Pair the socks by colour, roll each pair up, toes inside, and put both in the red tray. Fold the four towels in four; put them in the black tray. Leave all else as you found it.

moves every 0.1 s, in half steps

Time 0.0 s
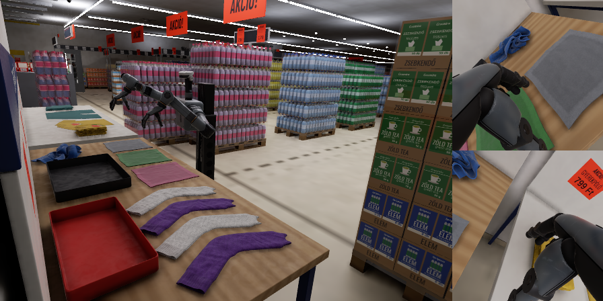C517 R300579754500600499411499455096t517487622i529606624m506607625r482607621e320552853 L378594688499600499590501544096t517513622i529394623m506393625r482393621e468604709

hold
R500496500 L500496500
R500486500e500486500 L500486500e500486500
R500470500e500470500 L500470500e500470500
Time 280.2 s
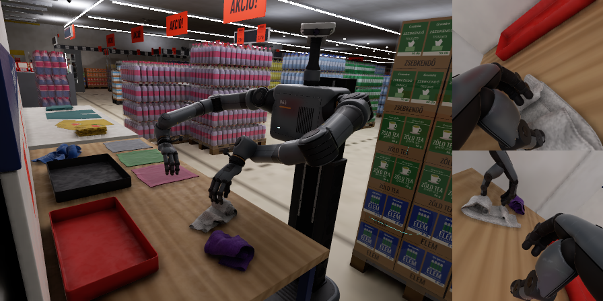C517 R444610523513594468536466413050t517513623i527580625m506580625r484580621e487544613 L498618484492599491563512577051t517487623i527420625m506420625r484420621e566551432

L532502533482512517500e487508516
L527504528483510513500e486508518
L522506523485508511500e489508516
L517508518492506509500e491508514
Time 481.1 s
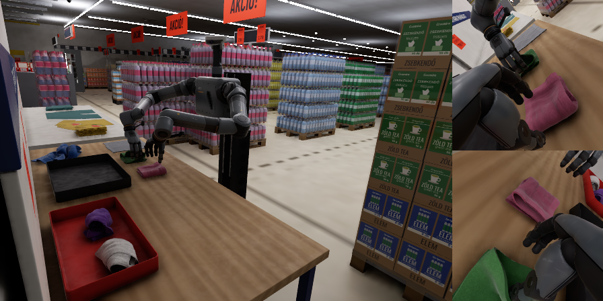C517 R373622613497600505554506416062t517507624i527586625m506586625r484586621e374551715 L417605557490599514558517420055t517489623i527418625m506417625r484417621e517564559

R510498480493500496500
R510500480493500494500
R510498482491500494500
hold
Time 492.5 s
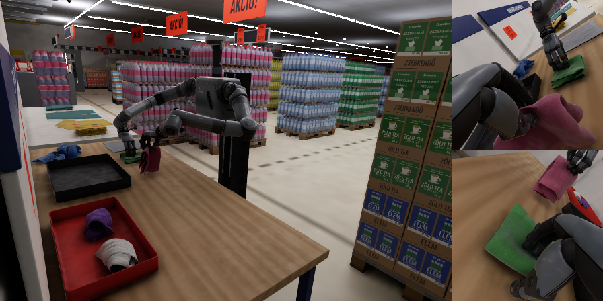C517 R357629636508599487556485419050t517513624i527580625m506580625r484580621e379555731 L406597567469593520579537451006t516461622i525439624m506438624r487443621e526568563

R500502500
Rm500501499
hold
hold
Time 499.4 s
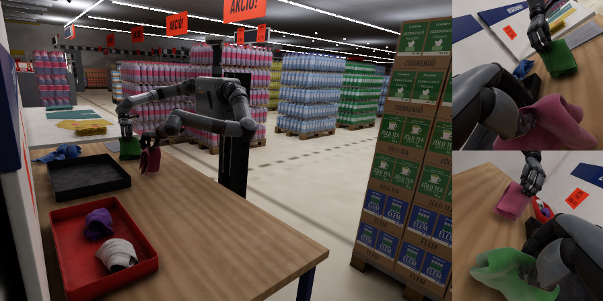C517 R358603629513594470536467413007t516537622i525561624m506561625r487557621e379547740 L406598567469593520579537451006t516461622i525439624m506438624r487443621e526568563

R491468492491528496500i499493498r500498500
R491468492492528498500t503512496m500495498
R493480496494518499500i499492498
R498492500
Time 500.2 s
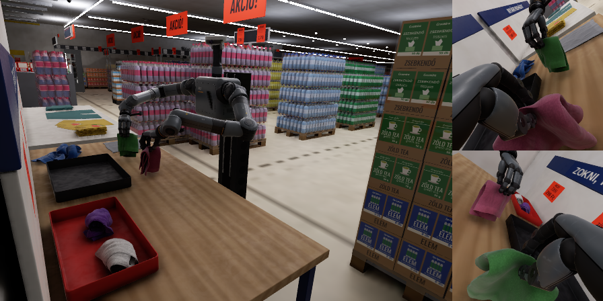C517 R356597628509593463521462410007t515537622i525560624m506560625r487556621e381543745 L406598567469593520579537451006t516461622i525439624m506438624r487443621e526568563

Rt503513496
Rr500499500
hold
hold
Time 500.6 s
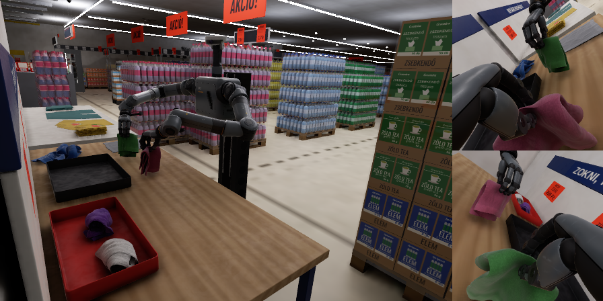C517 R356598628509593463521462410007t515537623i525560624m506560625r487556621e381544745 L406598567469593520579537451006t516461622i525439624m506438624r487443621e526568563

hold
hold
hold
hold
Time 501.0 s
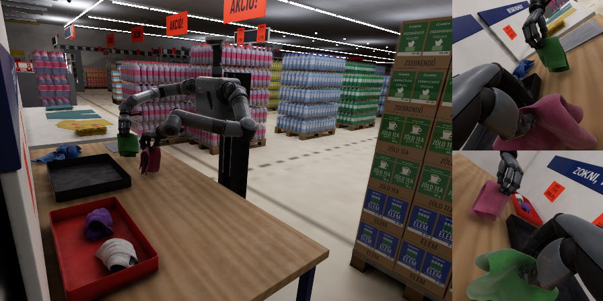C517 R356598628509593463521462410006t515537623i525560624m506561625r487556621e381544745 L406598567469593520579537451006t516461622i525439624m506438624r487443621e526568563

hold
hold
hold
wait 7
R502488492502510500500e496480499 L496488499500492502500
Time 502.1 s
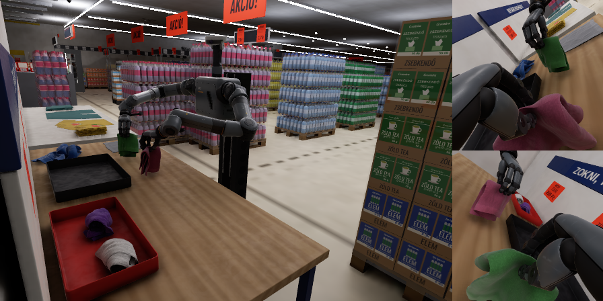C517 R356597627508593463520462409007t515537623i525560624m506560625r487556621e381543745 L406597567468593519579537452006t516461622i525439624m506438624r487443621e526568563

R503478484502518500500e495464503 L492476498500482502500
R504472480500520502500 L491472496500478500500
R502474480500520500500 L489474496500478500500
R501474478500522500500 L485476493500478500500
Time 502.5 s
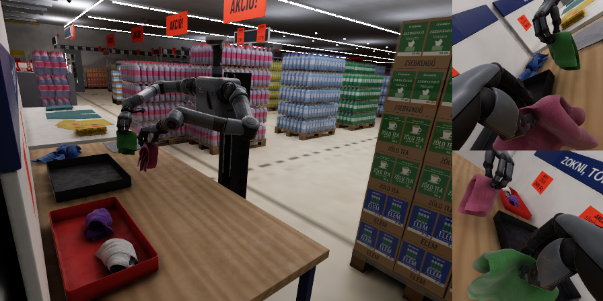C517 R356592623502593464506463407007t515537623i525560624m506560625r487556621e380536745 L404592566465593514586537465006t515461622i525439624m506438624r487443621e527567562

R497478477498522500500 L484480490500476500500
R497480477498520500500 L484480490500476500500
R497482477500522500500 L484482490500476502500
R497484475500522500500 L482484490500476502500
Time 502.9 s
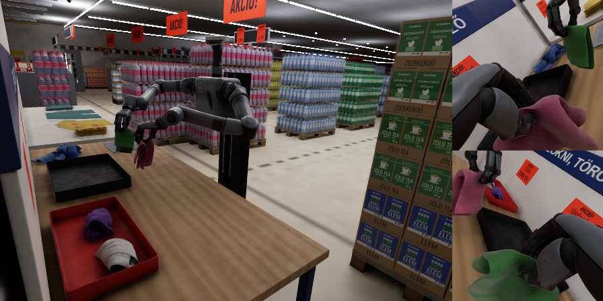C517 R356588618497593463491463407006t515537623i525560624m506560625r487556621e379535744 L400588564463593508591538481006t515462622i525440624m506438624r487443621e527567562

R493486476498522500500 L480486490500476500500
R489490475498524502500 L478490487500476500500
R489492473500524502500 L476492487500476500500r500501500
R487492473500524500500 L475492485500474502500
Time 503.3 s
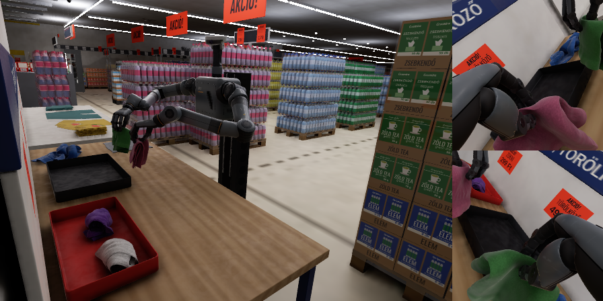C517 R354585612490593464476463410006t514537623i525560624m506560625r487556621e379545741 L395585561463593501593537498006t515462622i525440624m506438624r487444622e523571564

R483490472498524500500 L475492483500474502500
R482494470498524502500 L473494482500474502500
R480494467500524502500 L469494481498474500500t504490497
R478494467500526502500 L467494481498474500500
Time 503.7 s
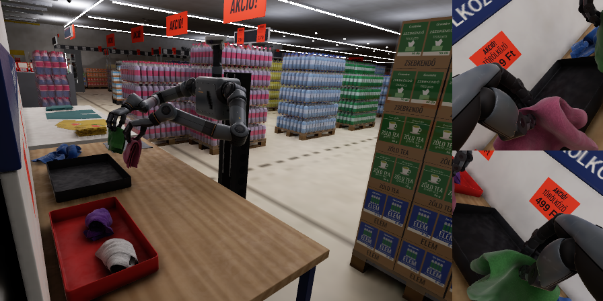C517 R349584605484593466459462417006t514537623i525560624m506560625r487556621e379555733 L388584556463593493591538516006t514462622i525440624m506438624r487444622e515576566

R477494465498526502500 L466494477500474502500
R477494465498524502500 L464496476500472502500
R475494464500524502500 L462496476498472502500
R471498461500526502500e498514440 L461496473498472502500
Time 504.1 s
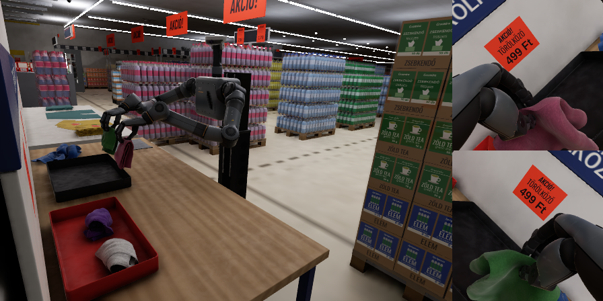C517 R343583598477592469445461426006t514537623i525560624m506560625r487556621e379561722 L380583550464592486585539535006t514462622i525440624m506438624r487444622e505580570

R468498459498526502500 L459498471498472502500m500505499
R467498461497526504500 L457498471497472504500
R469498463499526504500 L459498473497474504500
R482498478500516502500 L475498485498484502500i499508498m500506498r500501499
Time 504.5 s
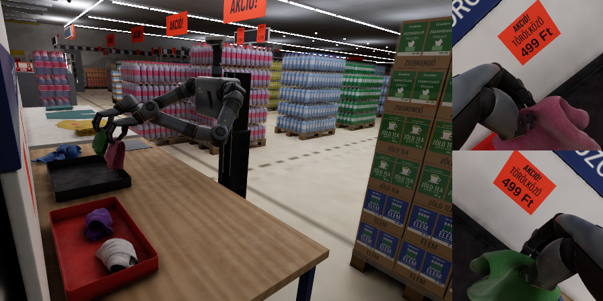C517 R336583589470592473432460438006t514537623i525560624m506560625r487556621e379563708 L371583544466591478576540550006t514462622i525441624m506438625r487444622e492580573

hold
Lt504489496
R502498502 Lt504488496r500501500
Li499508497
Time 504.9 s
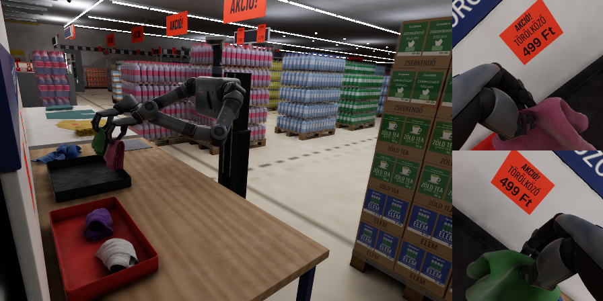C517 R336582589470591473432459439006t514537623i525560624m506560625r487556621e379564706 L371582544466591477576541551006t514463622i525442624m506439625r487445621e491580574

hold
L500502498r500501500
L500500498
hold
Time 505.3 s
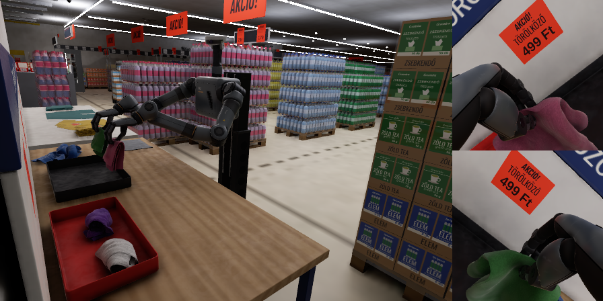C517 R336582589470591473432459439006t514537623i525560624m506560625r487556621e379564706 L371583543466591477576541551006t514463622i525442624m506439625r487445621e491580574

hold
hold
hold
hold
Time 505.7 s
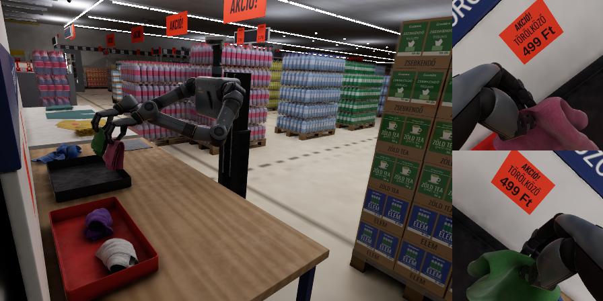C517 R336583589470591473432459439006t514537623i525560624m506560625r487556621e379564707 L371583543466591477576541551006t514463622i525442624m506439625r487445621e491580574

hold
hold
hold
hold
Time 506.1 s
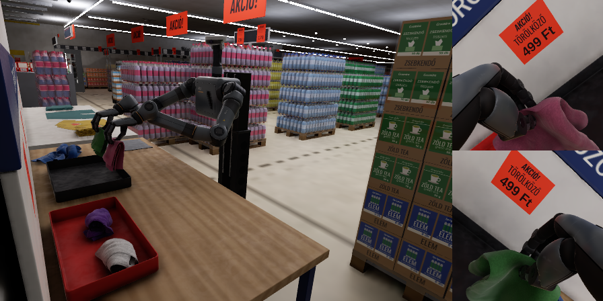C517 R336583589470591473432459439006t514537623i525560624m506560625r487556621e379564707 L371583543466591477576541551006t514463622i525442624m506439625r487445621e491580574

R500498500e496504499 Le499504496
Re494508499 L500498500e497510493
Re494512499 Le495512495
Re495512497 Le493514494
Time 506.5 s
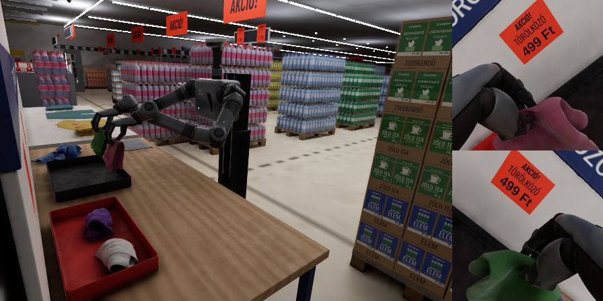C517 R336583589470591473432459439006t514537623i525560624m506560625r487556621e379565706 L371583543466591477576541551006t514463622i525442624m506439625r487445621e490582573

Re495514497 Le493516494
Re495518497 Le491520492
Re493520496 Le489522492
R500498500e493520494 L500498500e489524492
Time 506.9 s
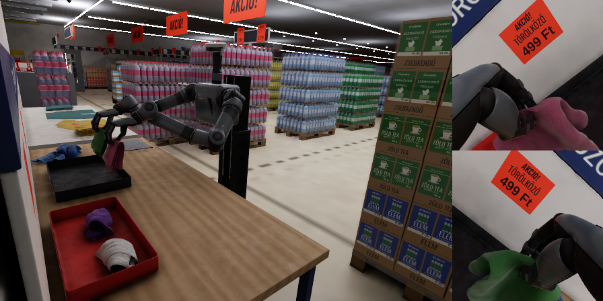C517 R336583589470591473432459439006t514537623i525560624m506560625r487556621e377569706 L371583543466591477576541551006t514463622i525442624m506439625r487445621e489586571

Re493522494 Le488522491
Re493522494 Le488524491
Re493522494 Le485524493
Re493522493 Le487522493
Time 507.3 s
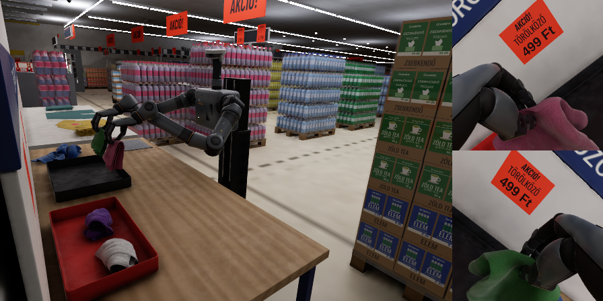C517 R336582589470591473432459439006t514537623i525560624m506560625r487556621e376574705 L371583544466591477576541551006t514463622i525442624m506439625r487445621e486592569

Re495522493 Le487522493
Re493520493 Le487520493
Re495520493 L500498500e485520493
Re495520493 Le485520493
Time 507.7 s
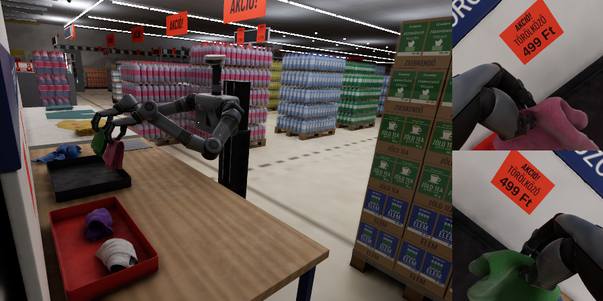C517 R336582589470591473432459439006t514537623i525560624m506560625r487556621e375578703 L371582544466591477576541551006t514463622i525442624m506439625r487445621e483596568

Re496522491 Le485520493
R500500500e496522491 Le485520493
Re496520491 Le485520495
Re496520491 L500500500e487520495
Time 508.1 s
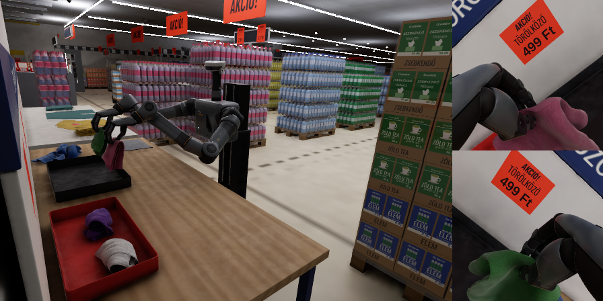C517 R336582589470591473432459439006t514537623i525560624m506560625r487556621e374583702 L371582543466591477576541551006t514463622i525442624m506439625r487445621e480601567

Re496518491 Le485518495
Re497516493 L500500500500498500500e489516496
Re497512493 L500500500e491512496
R500500500 Le495508497
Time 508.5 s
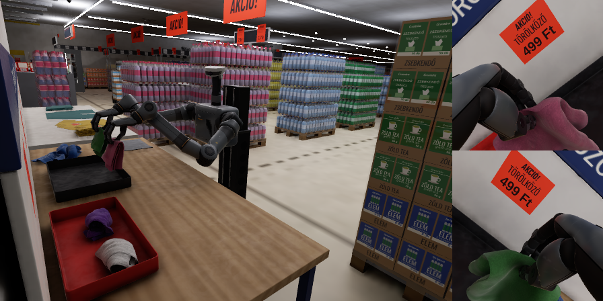C517 R336582589470591473432460439006t514537623i525560624m506560625r487556621e373587700 L371583543467591477576541551006t514463622i525442624m506439625r487445621e478604566

R500500500
Re500506498 Le498504500
hold
hold
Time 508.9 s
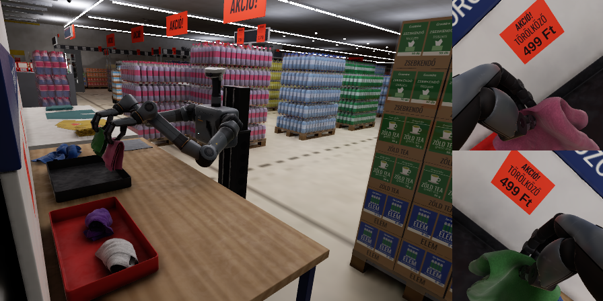C517 R336582589470591473432459439006t514537623i525560624m506560625r487556621e373588700 L371583543466591477576541551006t514463622i525442624m506439625r487445621e477605565

hold
hold
hold
hold
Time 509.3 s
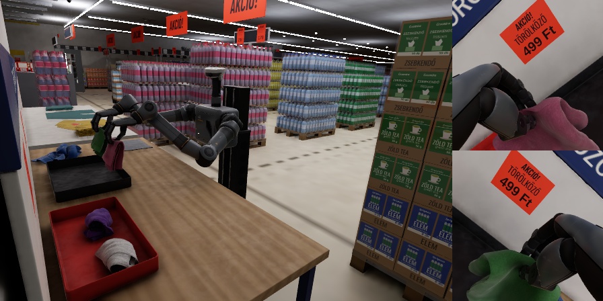C517 R336582589470591473432459439006t514537623i525560624m506560625r487556621e373588700 L371583543466591477576541551006t514463622i525442624m506439625r487445621e477605565

hold
hold
hold
hold
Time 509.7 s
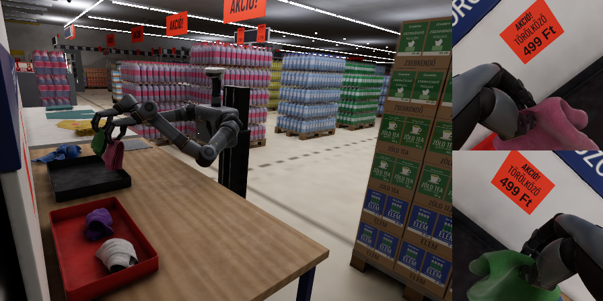C517 R336582589470591473432459439006t514537623i525560624m506560625r487556621e373588700 L371583543466591477576541551006t514463622i525442624m506439625r487445621e477605565

hold
hold
hold
hold
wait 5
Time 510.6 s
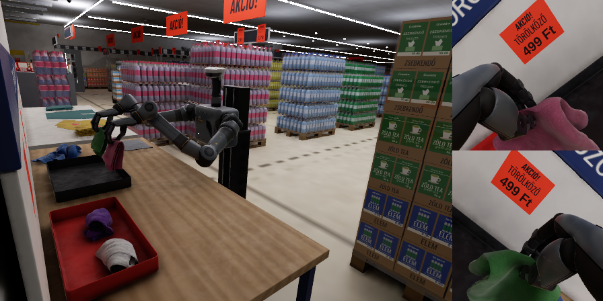C517 R336582589470591473432459439006t514537623i525560624m506560625r487556621e373588700 L371583543466591477576541551006t514463622i525442624m506439625r487445621e477605565

Le511486486
Le529464467
Le539446457
Le541436459
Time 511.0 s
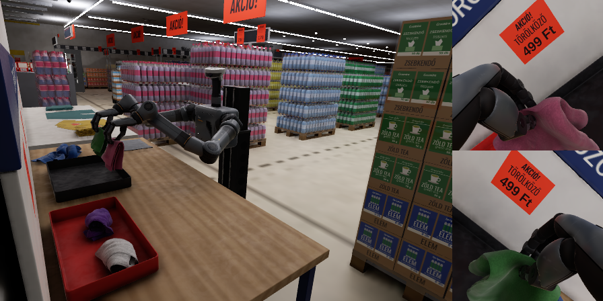C517 R336583589470591473432459439006t514537623i525560624m506560625r487556621e373588700 L371583544467591477576541551006t514463622i525442624m506439625r487445621e482598560

Le538432465
L500498500e537430471
Le531432478
Le528428483
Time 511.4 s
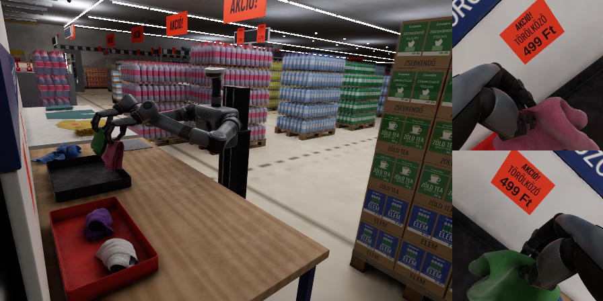C517 R336583589470591473432459439006t514537623i525560624m506560625r487556621e373588700 L371583544467591477576541551006t514463622i525442624m506439625r487445621e489583553

L502498498e525426487
Le524430493
Le517444497
hold
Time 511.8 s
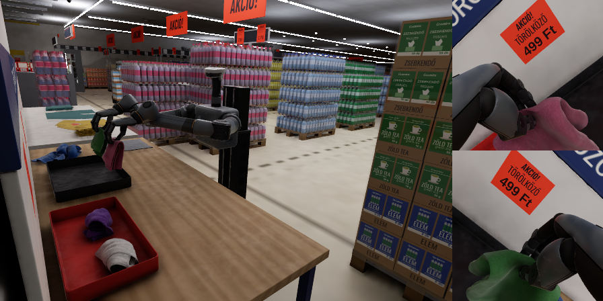C517 R336582589470591473432459439006t514537623i525560624m506560625r487556621e373588700 L371583543467591477576541551006t514463622i525442624m506439625r487445621e494569552

L500500500
hold
hold
hold
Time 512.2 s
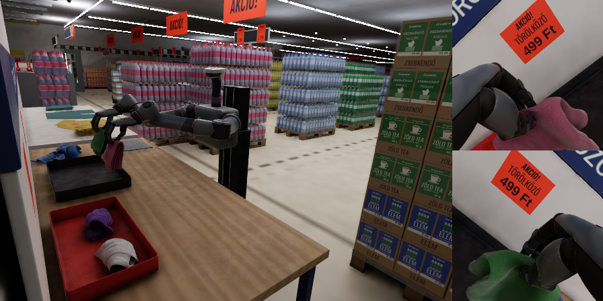C517 R336583589470591473432459439006t514537623i525560624m506560625r487556621e373588700 L371583543467591477576541551006t514463622i525442624m506439625r487445621e494568552

hold
hold
hold
hold
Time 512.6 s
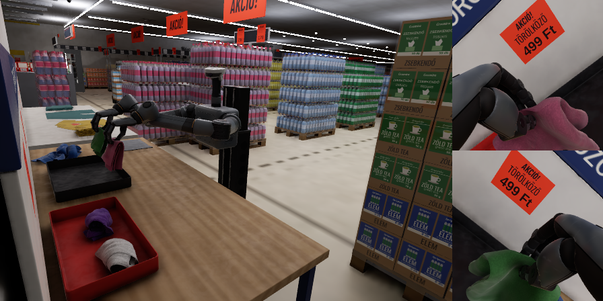C517 R336583589470591473432459439006t514537623i525560624m506560625r487556621e373588700 L371583543467591477576541551006t514463622i525442624m506439625r487445621e494568552

hold
hold
hold
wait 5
R477500481498502502500 L477500483500500502500e481498504
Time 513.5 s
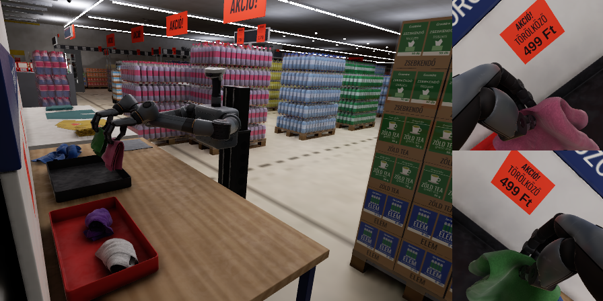C517 R335582589470591473432459439006t514537623i525560624m506560625r487556621e373588700 L371583543466591477576541551006t514463622i525442624m506439625r487445621e494568552

R453500462 L452500464497498504500e463498509
R446504454497502504500 L443504458497498504500
R448506457 L445506460497498504500
R451500461497502505500 L450502463497498505500
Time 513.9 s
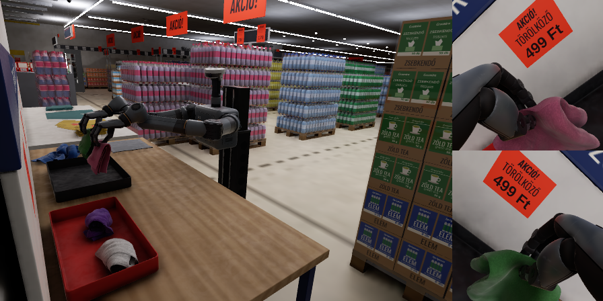C517 R323583579468590472432457440006t514537623i525560624m506560625r487556621e374586691 L358583534465590475574543551006t514463622i525442624m506439625r487445621e485569554

R454498464495502505500 L454500466497500505500
R458504467495500505500 L458502467497500505500
R460506467495500505500 L457506469497498505500
R459508469495500505500 L459508469495498505500
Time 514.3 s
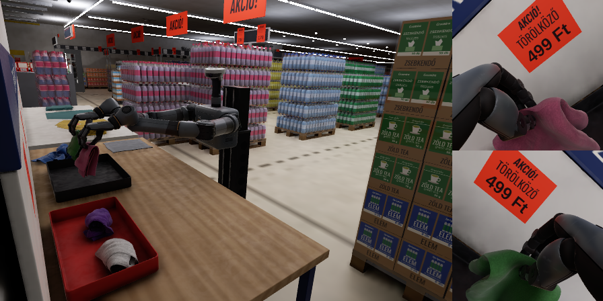C517 R314584571465588469433453442006t514537623i525560624m506561625r487556621e377584682 L349584527462588473572547551006t514463622i525442624m506439625r487445621e475571558

R461510470495500505500 L461510470495500505500
R461514470495500505500 L463516470494500507500
R463518470494502507500 L463520472496500507500
R467522473494502507500 L466522475497500505500
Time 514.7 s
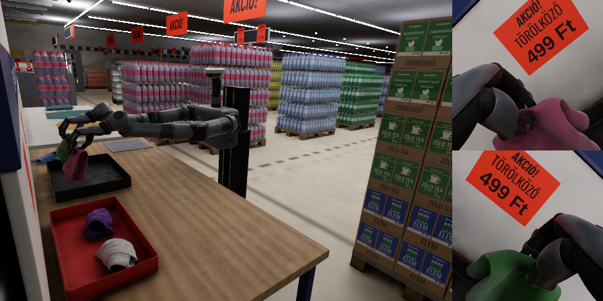C517 R306588565461586467435449444006t514537622i525560624m506561625r487556621e381581673 L340588520458586471571551549006t514462622i525442624m506439625r487445621e467573563

R470524477495500505500 L472522478495500505500
R477522485497500505500 L479522483495500505500
R488520491497500504500 L488522489497500505500
R495520495497500504500 L495520495
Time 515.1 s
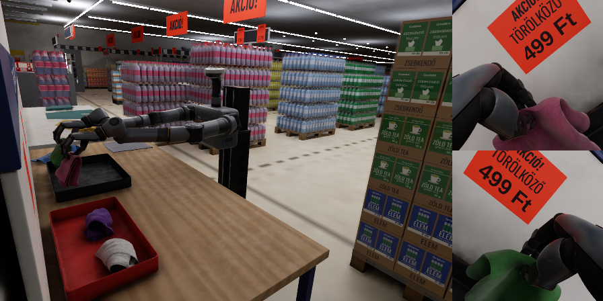C517 R301593561459584464436446445006t514538622i525560624m506561625r487556621e386581666 L336593517456584469569554548006t514462622i525441624m506439625r487445621e461576568

R500520500 L500520500e502508500
R502518502 L502518502500500502500e505504495
R502516502498500502500 L502518502
R502520502 L502518500498500502500
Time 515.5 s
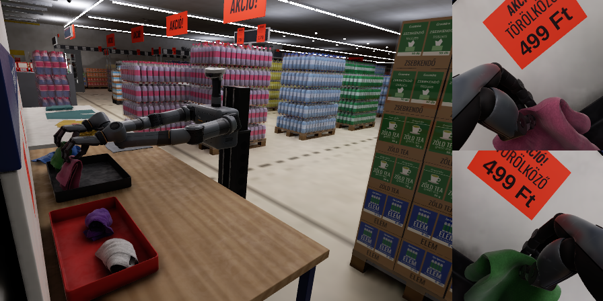C517 R301597562458583464437445445006t514538622i525560624m506561625r487556621e386584667 L336597517455583468569555548006t514462622i525441624m506439625r487445621e462578567

R502518502 L502516502
R504516503 L504516503500500502500
R504514503 L505514503
R505512503 L505514505
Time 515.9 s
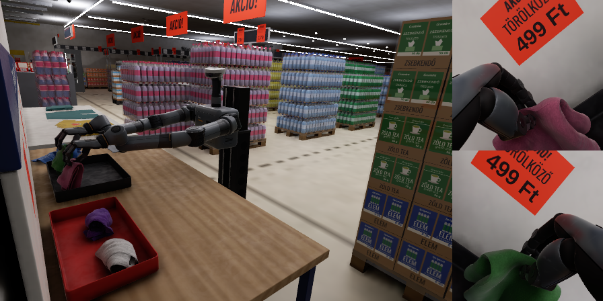C517 R302601562458583463437445445006t514538622i525560624m506561625r487556621e385586668 L337601517454583468568556547006t514462622i525441624m506439625r487445621e463581567

R509512506 L507514506
R511514508e487512522 L511512506
R512512511 L512510511
R516512513 L516512511500498498500
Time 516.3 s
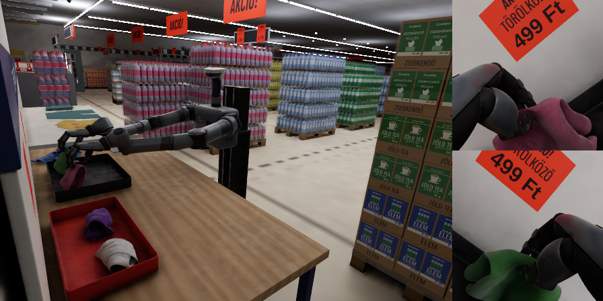C517 R304604564458583464437444445006t514538622i525560624m506561625r487556621e383589673 L339604519454583468568556547006t514462622i525441624m506439625r487445621e466583565

R520512514500500498500 L518512514502500498500
R521510517 L521510517502500498500
R521508517502500498500 L523510519
R525508519 L525508519501500496500
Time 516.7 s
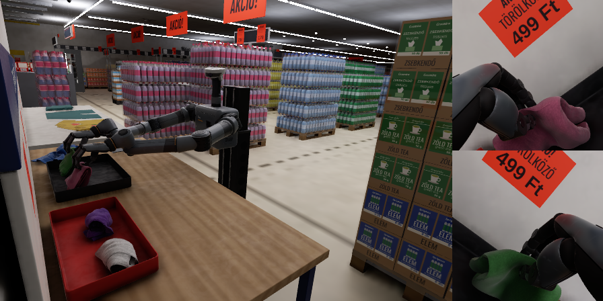C517 R309606567459584464437446445006t514538622i525560624m506561625r487556621e381593679 L344606523455584469569554548006t514462622i525441624m506439625r487445621e471585561

R523506519502500498500 L523508517503500496500
R514504511 L514502511
R505502503500500498500 L505500503
hold
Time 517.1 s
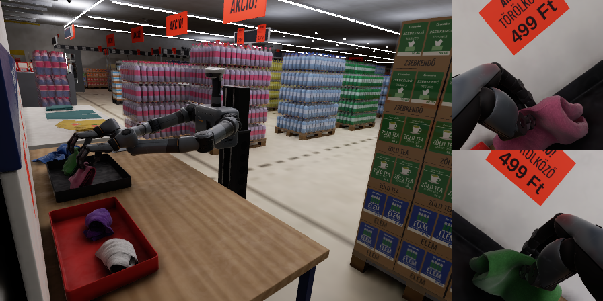C517 R312607570460585465436447444006t514538622i525560624m506561625r487556621e380596683 L346607525457585470569553549006t514462622i525441624m506439625r487445621e475585559

hold
hold
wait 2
R509504508502502498500 L511504508500500498500
R520508514503502496500 L519508518503498496500
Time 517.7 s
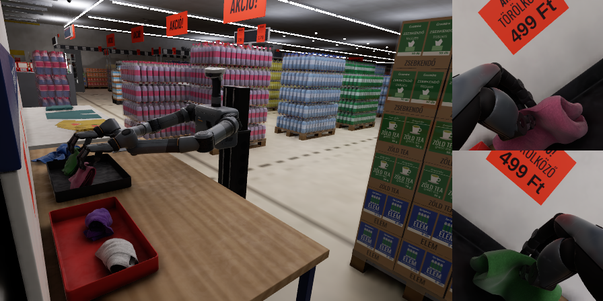C517 R312607570460585466435448444006t514537622i525560624m506561625r487556621e380596683 L347607525457585470570552549006t514462622i525441624m506439625r487445621e475585559

R523510517503502496500 L521510519503498495500
R521510519505502495500 L519510516503498495500e518490491
R519512516505502495500 L519512516505498495500e516490491
R520514514505500495500 L519512516505498495500e516496493
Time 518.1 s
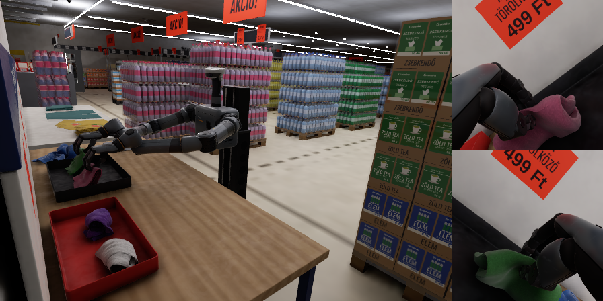C517 R317610574463587469433451444006t514537623i525560624m506561625r487556621e379598687 L351610529461587472571549551006t514463622i525441624m506439625r487445621e479584557

R520512514506500493500r500498500 L517514516506500493500e511502496
R518512514506500493500 L518512514506500493500e509502496
R516516513506500493500 L516514511506500493500e507498495
R516518511506500491500 L516516511506500491500
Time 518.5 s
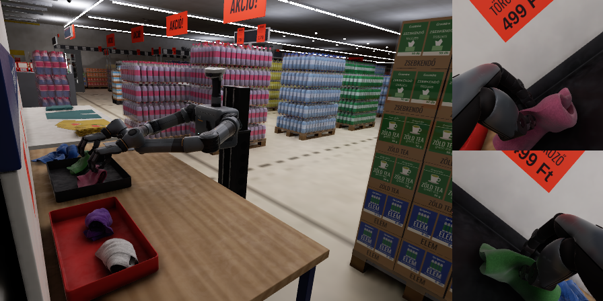C517 R321613577467590473431457442006t514537623i525560624m506560625r487555622e378599690 L355613532465590475573543553006t514463622i525442624m506439625r487445621e481584556

R514516511508500491500r500499499 L514516513506500489500
R514516511508502491500m500494498 L514516511506500489500
R514516511508500489500e497494504 L514518511506500489500
R512516509508500489500e497492504 L512518509508500491500
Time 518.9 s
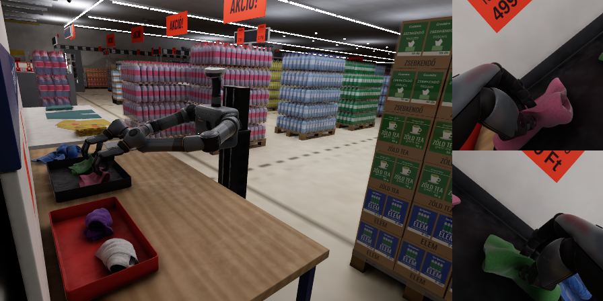C517 R324617580474594478428466440006t514537623i525559624m506560625r487555621e378599691 L359617535472594480576534555006t514463622i525442624m506439625r487445621e482583556

R509516508508500491500i499492498 L511516508508500491500
R509516506508500491500 L509516506506498491500
R507514506506500491500t504514495 L507514506506498491500
R507514506506500493500t504515495m500494498r500498500 L505514505506500491500
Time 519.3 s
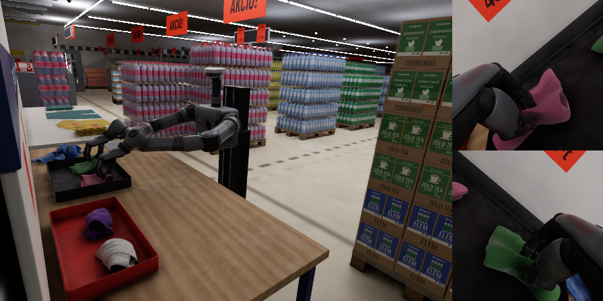C517 R326621581480596483426474438006t514536623i525559624m506559625r487555621e378599691 L361621537479596484578526557006t514463622i525442624m506440624r487445621e482583556

R505514505506500493500 L505512505506500493500t504487496
R505512503506500493500 L505512505506500493500
R504512503506502493500 L504512503504500493500
R504512503505502495500i499492498 L504512503503500495500
